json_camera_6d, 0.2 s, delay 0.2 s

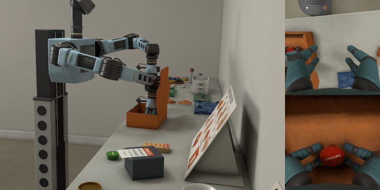R 52 146 1854, -2 98 19, 25 -18 95, 45, tips 19 -31 115, 19 31 115, -19 31 115, -19 -31 115. L 51 -47 2053, -2 98 20, 26 -19 95, 72, tips 19 44 131, 19 -44 131, -19 -44 131, -19 44 131. Base. Camera 502, 2 -98 -19
{"right": {"position": [0.052, 0.146, 1.854], "rotation": [-0.967, -0.072, 0.246, 0.255, -0.182, 0.950], "gripper": 0.045, "thumb": [0.019, -0.031, 0.115], "index": [0.019, 0.031, 0.115], "middle": [-0.019, 0.031, 0.115], "ring": [-0.019, -0.031, 0.115]}, "left": {"position": [0.051, -0.047, 2.053], "rotation": [-0.967, -0.072, 0.246, 0.256, -0.190, 0.948], "gripper": 0.072, "thumb": [0.019, 0.044, 0.131], "index": [0.019, -0.044, 0.131], "middle": [-0.019, -0.044, 0.131], "ring": [-0.019, 0.044, 0.131]}, "base": [0.000, 0.000, 0.000]}

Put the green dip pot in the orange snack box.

{"right": {"position": [0.053, 0.135, 1.852], "rotation": [-0.967, -0.074, 0.246, 0.255, -0.181, 0.950], "gripper": 0.045, "thumb": [0.019, -0.032, 0.114], "index": [0.019, 0.031, 0.114], "middle": [-0.019, 0.030, 0.115], "ring": [-0.019, -0.030, 0.115]}, "left": {"position": [0.051, -0.047, 2.053], "rotation": [-0.966, -0.073, 0.246, 0.256, -0.191, 0.948], "gripper": 0.072, "thumb": [0.019, 0.044, 0.131], "index": [0.019, -0.044, 0.131], "middle": [-0.019, -0.044, 0.131], "ring": [-0.019, 0.044, 0.131]}, "base": [0.000, 0.000, 0.000]}
